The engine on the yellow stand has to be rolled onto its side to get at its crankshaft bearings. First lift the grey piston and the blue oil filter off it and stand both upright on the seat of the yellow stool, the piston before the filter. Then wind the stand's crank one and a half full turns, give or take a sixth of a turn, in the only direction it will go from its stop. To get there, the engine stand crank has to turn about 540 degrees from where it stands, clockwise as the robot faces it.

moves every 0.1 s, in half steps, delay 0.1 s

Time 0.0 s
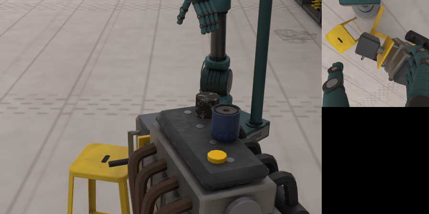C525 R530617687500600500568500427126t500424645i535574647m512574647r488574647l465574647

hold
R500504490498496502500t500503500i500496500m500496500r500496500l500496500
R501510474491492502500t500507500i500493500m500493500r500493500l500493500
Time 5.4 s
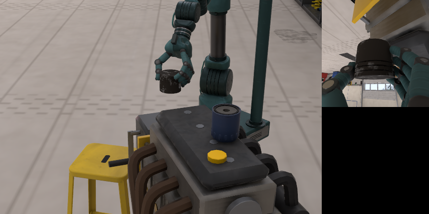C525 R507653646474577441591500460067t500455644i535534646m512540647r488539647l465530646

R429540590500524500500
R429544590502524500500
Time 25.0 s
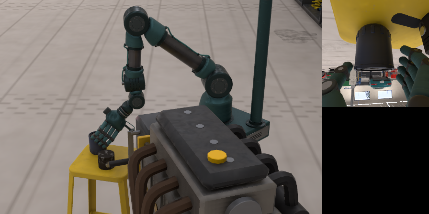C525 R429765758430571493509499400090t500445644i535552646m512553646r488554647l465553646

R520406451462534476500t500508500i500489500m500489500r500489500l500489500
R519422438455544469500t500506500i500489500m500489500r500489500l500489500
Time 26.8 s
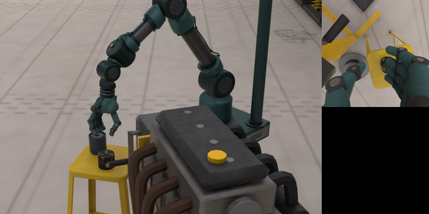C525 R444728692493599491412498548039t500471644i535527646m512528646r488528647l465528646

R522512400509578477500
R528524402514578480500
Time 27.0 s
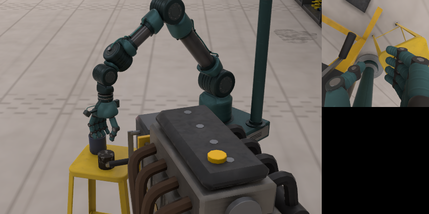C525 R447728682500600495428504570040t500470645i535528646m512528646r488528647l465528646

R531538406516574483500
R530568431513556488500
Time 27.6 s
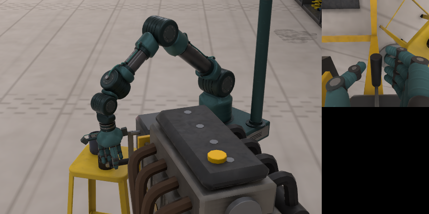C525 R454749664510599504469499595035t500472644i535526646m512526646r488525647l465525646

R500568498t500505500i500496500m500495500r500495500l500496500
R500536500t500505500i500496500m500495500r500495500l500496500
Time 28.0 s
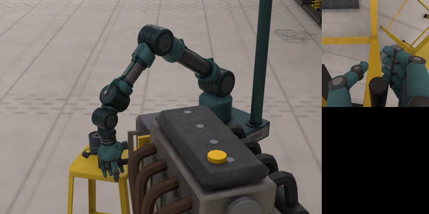C525 R454761664510599504469500595025t500477644i535521646m512520646r488520647l465521646

Rt500505500i500496500m500495500r500495500l500496500
Rt500505500i500496500m500495500r500495500l500496500
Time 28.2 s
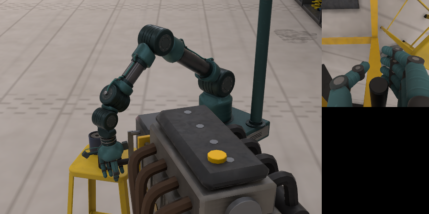C525 R454761664510599504469500595019t500479644i535519646m512517646r488517647l465518646

Rt500505500i500496500m500495500r500495500l500496500
Rt500505500i500496500m500495500r500495500l500496500
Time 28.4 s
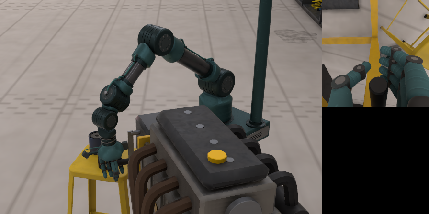C525 R454761664510599504469500595014t500482644i535517646m512514646r488514647l465516646

Rt500505500i500496500m500495500r500495500l500496500
Rt500505500i500496500m500495500r500495500l500496500
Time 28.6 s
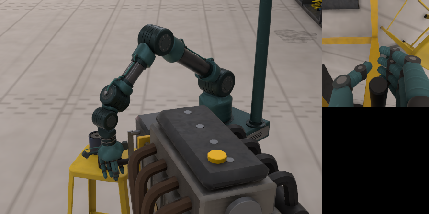C525 R454761664510599504469500595009t500484644i535515646m512511647r488511647l465514646

Rt500505500i500496500m500495500r500495500l500496500
Rt500505500i500496500m500495500r500495500l500495500
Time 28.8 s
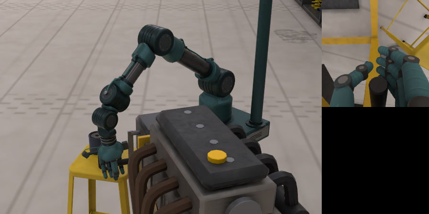C525 R454761664510599504469500595004t500487644i535512646m512509647r488508647l465512646

Rt500505500i500496500l500495500
R502498488t500505500i500496500l500495500
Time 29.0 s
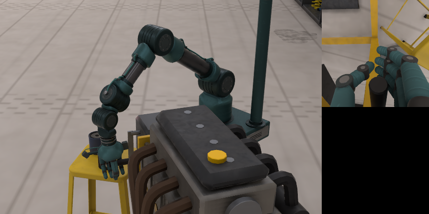C525 R454761664510599504469500595000t500489644i535510646m512506647r488506647l465509646

R508494469i500495500l500496500
R517480444t500501500i500501500l500499500
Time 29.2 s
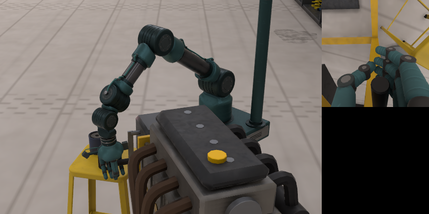C525 R454760662510599504469500595000t500491644i535508646m512505647r488504647l465506647

R523460425t500508497i500498499m500496499r500495499l500498499
R529438408t500517491i500494497m500490496r500489496l500493497
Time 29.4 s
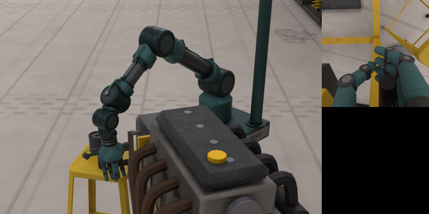C525 R456759658510599503470500595000t500492644i535507646m512507647r488507647l465507647

R529422406t500526483i500489495m500486494r500484493l500487494
R526406413l500487494
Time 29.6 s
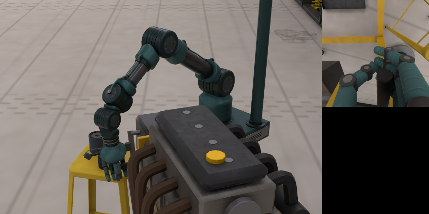C525 R459753649511599503469501595000t500498642i535504645m512505647r488506648l465507647

R523394425t500514491i500497499m500488495r500487494l500490496
R518384440t500506497i500502502m500491497r500490496l500494498
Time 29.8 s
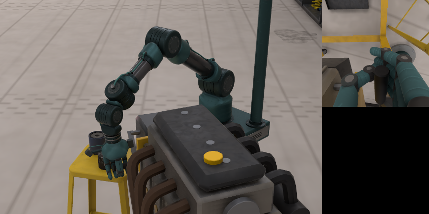C525 R461745642510599503469501595000t500502640i535498642m512505647r488506647l465505646

R512376460t500514491i500499500m500487495r500486494l500490496
R506372481t500520486i500497498m500485493r500484493l500487494
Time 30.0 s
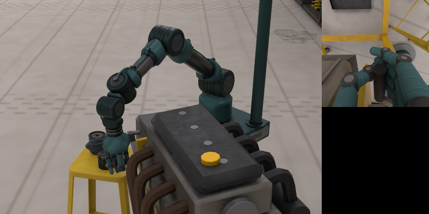C525 R463735636510599503469500595000t500500641i535499643m512505647r488506648l465506646

R497368504t500522485i500496498
R488358528t500521486m500485493r500484493
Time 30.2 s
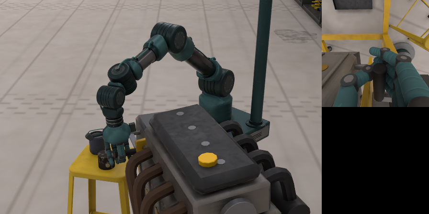C525 R464724635510600503469500595000t500501640i535497642m512504647r488505647l465504646

R481366551l500489495
R475388573
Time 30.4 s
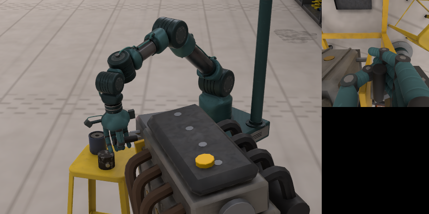C525 R463711637509600503468500595000t500501640i535495641m512504647r488504647l465503645

R472414590r500484492
R467438603
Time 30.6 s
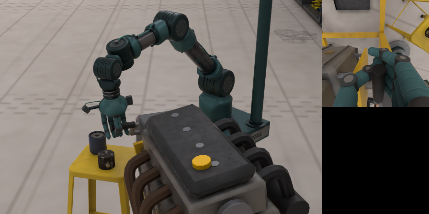C525 R460702644509600503468500595000t500500641i535495641m512503647r488504647l465502645

R463466615l500491496
R462500619t500521485r500486493
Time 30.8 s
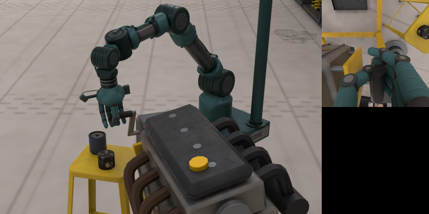C525 R457697654509600503468500595000t500500641i535495641m512503647r488503647l465499644

R463528615t500522485r500486493l500498500
R466564609t500521486l500498499
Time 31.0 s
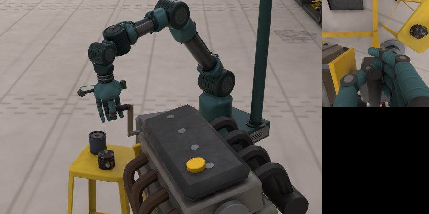C525 R454698664510599504469499595000t500501640i535495641m512503647r488503647l465494642

R467576602
R470588596
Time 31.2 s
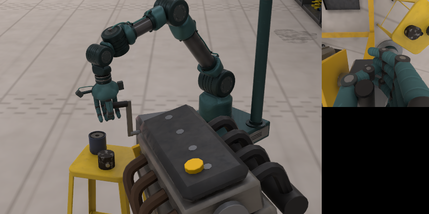C525 R451704674510599504469499595000t500501640i535495641m512503647r488503647l465494642

R474592589
R479602575i500499500
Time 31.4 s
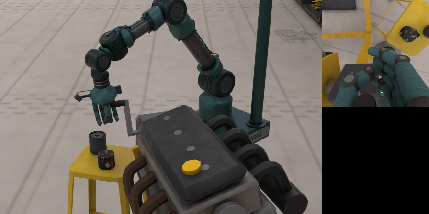C525 R448712682509599505469499595000t500502640i535495641m512503647r488503647l465493641

R481610562r500485493
R490622541t500515490i500501501m500488494r500487494l500501501
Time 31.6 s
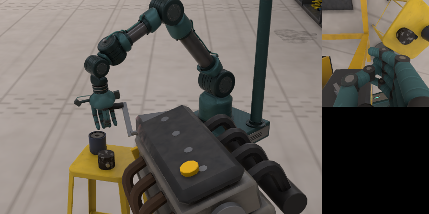C525 R445720689509600504469499595000t500502640i535495641m512503647r488503647l465493641

R498634518t500510494i500504502m500491496r500490496l500504502
R506636491t500504497i500506503m500493497r500492497l500506503
